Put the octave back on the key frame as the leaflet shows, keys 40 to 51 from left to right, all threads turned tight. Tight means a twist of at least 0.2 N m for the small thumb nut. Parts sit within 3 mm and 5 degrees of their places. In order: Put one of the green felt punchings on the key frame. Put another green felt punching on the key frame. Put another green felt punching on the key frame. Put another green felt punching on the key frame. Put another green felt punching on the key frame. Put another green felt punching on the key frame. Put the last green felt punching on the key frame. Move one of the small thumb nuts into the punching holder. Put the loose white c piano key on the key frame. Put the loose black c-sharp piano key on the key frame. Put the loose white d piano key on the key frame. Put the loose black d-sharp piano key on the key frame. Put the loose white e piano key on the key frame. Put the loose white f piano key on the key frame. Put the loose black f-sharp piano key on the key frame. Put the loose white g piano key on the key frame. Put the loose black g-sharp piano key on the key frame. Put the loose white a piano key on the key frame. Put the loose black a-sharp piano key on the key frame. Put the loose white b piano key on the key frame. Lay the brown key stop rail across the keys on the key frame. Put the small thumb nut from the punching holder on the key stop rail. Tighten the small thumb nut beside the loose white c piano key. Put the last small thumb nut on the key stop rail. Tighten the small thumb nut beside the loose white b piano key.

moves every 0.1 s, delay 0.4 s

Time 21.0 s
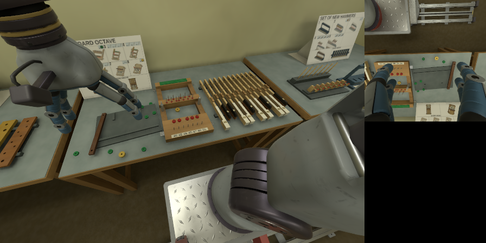C553 R457555295499600500403499476126t518426647i518574647m482574647r482426647e542467262 E486553

hold
B500498504
B500492515
B500483529
B500474544
B499467556
B497462565
B495458571
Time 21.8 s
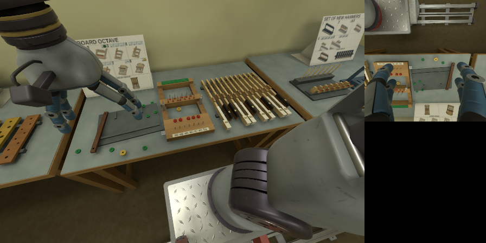C553 R457555295499600500403499476126t518426647i518574647m482574647r482426647e542467262 E486553

B492456574
B490457574
B489460571
B488465564
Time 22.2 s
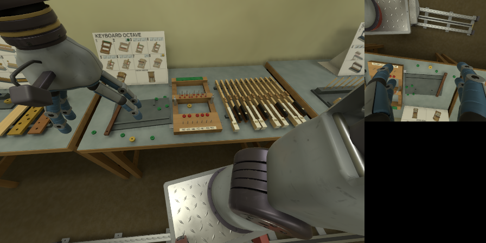C553 R457555295499600500403499476126t518426647i518574647m482574647r482426647e541467262 E486553

B488471555
B489478543
B492485529
B496493514
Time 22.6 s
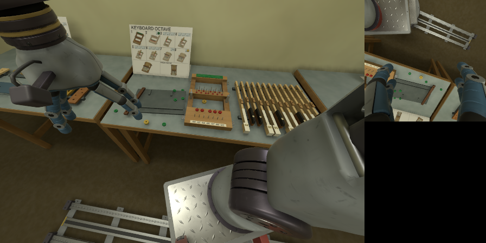C553 R457555295500600500403500476126t518426647i518574647m482574647r482426647e541467263 E486553

hold
hold
hold
hold
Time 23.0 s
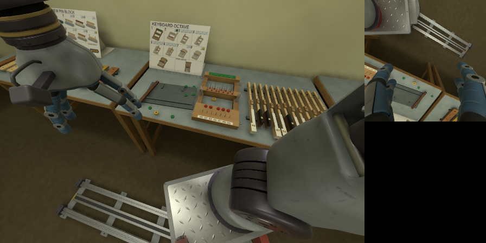C553 R457555295499600500403499476126t518426647i518574647m482574647r482426647e541467262 E486553

hold
E488494
E463481
E435467
E421459
